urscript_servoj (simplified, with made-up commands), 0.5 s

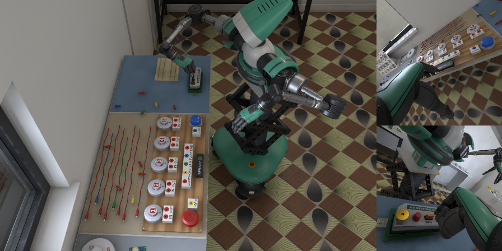R joints 95 73 -92 106 143 -92 -91, 338 -225 91, -27 22 -94, -52 79 33, 0, tips 21 44 80, 17 49 125, 6 44 74, -10 40 66, -22 39 60. L joints 99 110 -58 128 106 -77 7, 358 376 245, 0 0 -100, -97 26 0, 96, tips 15 12 123, 21 -106 124, 4 -106 125, -13 -107 122, -28 -104 102. Torso joints 217. Base. Camera 1049 1259 1563, -26 -59 -77, -89 45 -4
right: servoj([1.6552, 1.2793, -1.6083, 1.8484, 2.5012, -1.6107, -1.5957])
right: rq_move(255)
right: set_thumb([0.021, 0.044, 0.080])
right: set_index([0.017, 0.049, 0.125])
right: set_middle([0.006, 0.044, 0.074])
right: set_ring([-0.010, 0.040, 0.066])
right: set_little([-0.022, 0.039, 0.060])
left: servoj([1.7231, 1.9228, -1.0164, 2.2381, 1.8488, -1.3505, 0.1252])
left: rq_move(0)
left: set_thumb([0.015, 0.012, 0.123])
left: set_index([0.021, -0.106, 0.124])
left: set_middle([0.004, -0.106, 0.125])
left: set_ring([-0.013, -0.107, 0.122])
left: set_little([-0.028, -0.104, 0.102])
set_torso([0.217])
set_base([0.000, 0.000, 0.0000])

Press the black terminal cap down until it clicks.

right: servoj([1.6395, 1.2029, -1.6057, 1.8154, 2.4958, -1.5657, -1.5803])
right: set_thumb([0.021, 0.045, 0.080])
right: set_index([0.017, 0.048, 0.124])
right: set_little([-0.021, 0.039, 0.060])
set_base([0.000, 0.000, -0.0001])
